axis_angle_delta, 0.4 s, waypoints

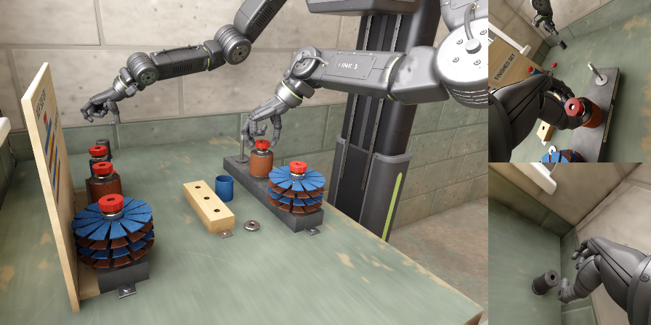R 619 -338 103, 17 -7 -98, 91 -38 18, 26, tips 13 13 90, 13 66 91, 5 36 63, -9 33 56, -18 33 50. L 292 11 122, -2 0 -100, -78 62 2, 36, tips 12 -15 105, 20 -64 106, 5 -63 106, -9 -34 55, -18 -33 50. Base. Camera 657 595 358, -44 -81 -39, -89 46 4

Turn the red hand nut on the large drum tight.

right position: 0.1 0.0 0.0; gripper: 2.6; thumb: 0.0 0.0 0.0; index: 0.0 0.0 0.0; middle: 0.0 0.0 0.0; ring: 0.0 0.0 0.0; little: 0.0 0.0 0.0
left position: -0.1 -0.1 0.0; rotation: 0.03 -0.21 0.98 4.0; gripper: 3.7; thumb: -0.1 0.0 0.0; index: 0.0 0.0 0.0; ring: 0.0 0.0 -0.1; little: -0.1 0.0 -0.1
base: 0.1 0.0 0.1
